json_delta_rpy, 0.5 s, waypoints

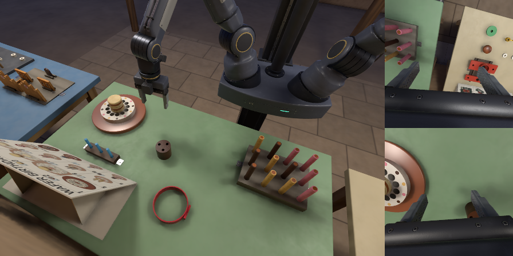R 335 -447 144, 0 -1 -100, 1 100 -1, 82. L 426 324 305, 0 0 -100, 0 100 0, 110. Base. Camera 813 -169 659, -61 -16 -78, -28 96 3

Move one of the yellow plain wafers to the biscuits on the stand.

{"right": {"position": {"x": 10.1, "y": 201.0, "z": 14.1}, "rotation": {"roll": 0.6, "pitch": 0.0, "yaw": -1.3}}, "left": {"position": {"x": 0.0, "y": 0.4, "z": -0.1}, "rotation": {"roll": -0.1, "pitch": -0.1, "yaw": 0.0}}, "base": {"forward": 0.2, "left": 0.0, "turn_left": 0.0}}
